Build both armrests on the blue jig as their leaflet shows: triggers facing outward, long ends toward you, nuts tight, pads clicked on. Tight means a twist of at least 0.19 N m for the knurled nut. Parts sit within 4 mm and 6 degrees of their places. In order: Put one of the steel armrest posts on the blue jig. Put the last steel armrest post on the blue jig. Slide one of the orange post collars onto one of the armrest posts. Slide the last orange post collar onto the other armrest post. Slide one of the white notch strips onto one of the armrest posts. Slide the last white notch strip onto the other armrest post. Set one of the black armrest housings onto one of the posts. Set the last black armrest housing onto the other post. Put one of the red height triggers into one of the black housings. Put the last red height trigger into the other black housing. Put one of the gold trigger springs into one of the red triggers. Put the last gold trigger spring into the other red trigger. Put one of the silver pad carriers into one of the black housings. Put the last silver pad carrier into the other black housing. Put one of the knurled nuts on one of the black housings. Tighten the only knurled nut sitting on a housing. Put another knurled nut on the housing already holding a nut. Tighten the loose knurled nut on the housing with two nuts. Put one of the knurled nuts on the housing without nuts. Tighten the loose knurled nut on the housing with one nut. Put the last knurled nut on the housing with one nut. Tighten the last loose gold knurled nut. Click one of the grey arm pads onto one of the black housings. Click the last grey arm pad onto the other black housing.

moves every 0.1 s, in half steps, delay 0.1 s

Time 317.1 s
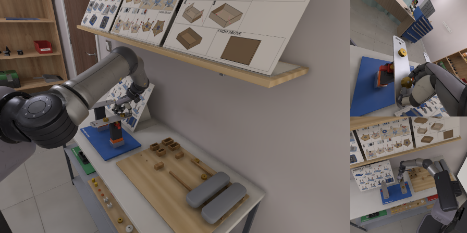C529 R443625471500600500400500509018t514518591i514561591m505536563r492534556e462542409

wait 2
R499498498500504500500t500505500i500495500
R499498496500506500500
R499496496500510500500
R497496497500512500500t501502500i501495500
R497498499500516500500t501502498i501495498m500500499r500500499
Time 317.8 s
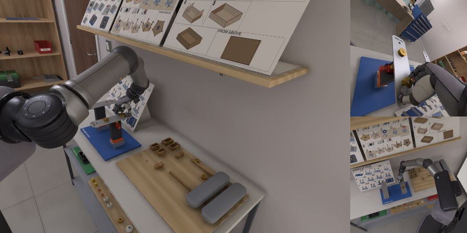C529 R443625471500600500401500513012t514522591i514556592m505536563r492534556e463541408

R497498499500520500500t502512494i503486493m500500498r500500498
R497498499500524500500t502522488i504480486m501500497r500500497
R497496497500528500500t503524487i504478485
R497496497500542500500t503526486i504476484m500500497r500500498
R497496497500554500500m500500497r500500498
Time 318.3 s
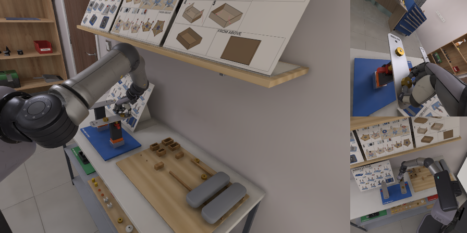C529 R443625471500600500405500530010t512523591i516555592m506536559r492534553e464538406

R497498497500546500500t505525485i504476483r500500498
Rm500500497r500500498
hold
Rt509525484m500500497r500500498
hold
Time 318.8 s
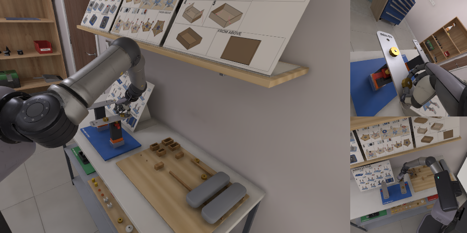C529 R443624470500600500412500548010t509524591i516555592m505536554r492534550e466535404

hold
Rt510525484i504475482m500501499r500501498
hold
R496500501
hold
Rt511525484r500501499
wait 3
R497500499500516500500
R497500499500530500500
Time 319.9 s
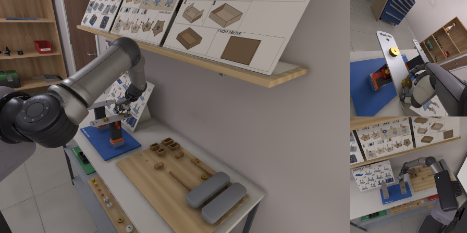C529 R443624470500600500413500549010t509524591i516555592m505537553r492536547e465535404

R497500499500542500500t512526483
R496500499500544500500
R495502497500534500500
R495502497
hold
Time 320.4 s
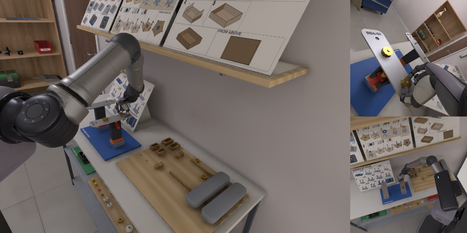C529 R443624471500600500426500567010t510523591i516554592m505537553r492536547e466531402

hold
R495502497500504500500
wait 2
Rt510521488i503480487
R496500499t504508497i500493497
Rt500499500i500501500
R497496499t500498500i500502500
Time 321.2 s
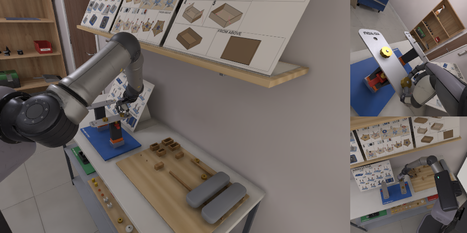C529 R443624471500600500427500568010t509523591i516555592m505537553r492536547e466531402

R499480498t500496500i500503500
R508464493501502497500t500495501i500504500
R539460485506502494500t501489499i498512499m500499504r500499504
R575472473511504490500t502489500i498512499m500499506r500498505
R615498464516506484500t503493499m500499506r500498506
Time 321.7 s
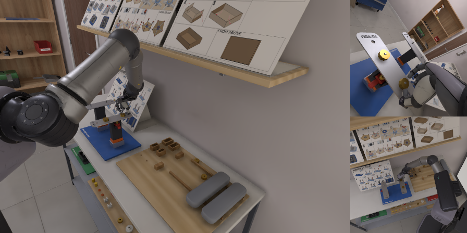C529 R446620470501600502428500569023t509514591i515564592m505537555r492535548e468527398

R642522459519508481500t503497500i499503500m500500505r500499505e575512441
R654546458520508479500r500500504
R658564456522508476500i499500500m500501502
R658576454520508477500
R657582452518508477500m500500501
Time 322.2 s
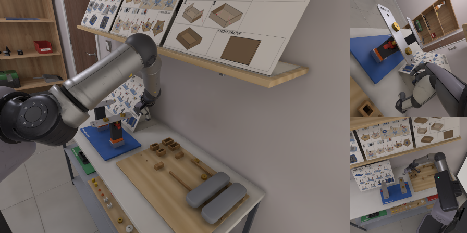C529 R475626462515598515431499573031t512509591i513569592m505537561r492534555e484534385

R656582449517508480500
R655582447515506482500
R655578440512506485500
R655574434510506486500
R658570429507504489500e527586455
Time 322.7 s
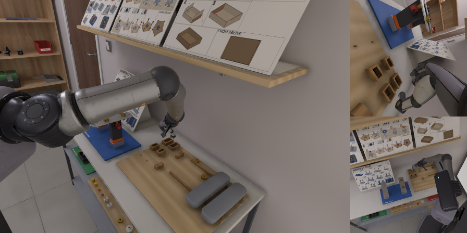C529 R506642453527593524435499576031t512509591i513569592m505536562r492534555e497553372

R655564426506504492500e518582473
R637556430504502494500
R613550440
R573544459
R539540477
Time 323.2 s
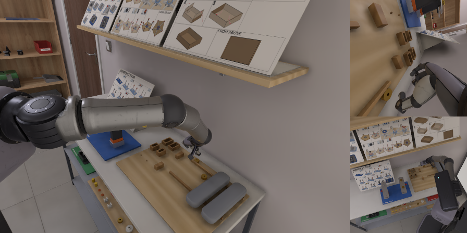C529 R534655439531592526436500577031t512509591i513569592m505536562r492534555e499567370

R514528491
R503516497
hold
hold
hold
